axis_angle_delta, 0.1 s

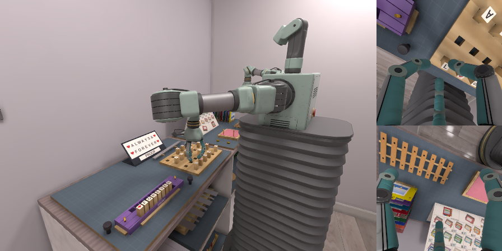R 471 -642 279, 0 0 -100, 0 100 0, 142, tips 0 -82 147, 71 41 147, -71 41 147. L 353 270 109, 0 2 -100, 95 -32 -1, 37, tips 0 26 146, 23 -13 147, -23 -13 147. Base. Camera -131 872 492, 62 -73 -28, -77 -64 -2

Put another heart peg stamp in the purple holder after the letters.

right position: 0.0 0.0 0.0; thumb: 0.0 0.0 0.0; index: 0.0 0.0 0.0; middle: 0.0 0.0 0.0
left position: 0.5 -6.3 -1.3; rotation: -0.04 -0.03 1.00 23.0; gripper: 3.7; thumb: 0.0 0.0 0.0; index: 0.0 0.0 -0.1; middle: 0.0 0.0 0.0
base: 0.0 0.0 0.0
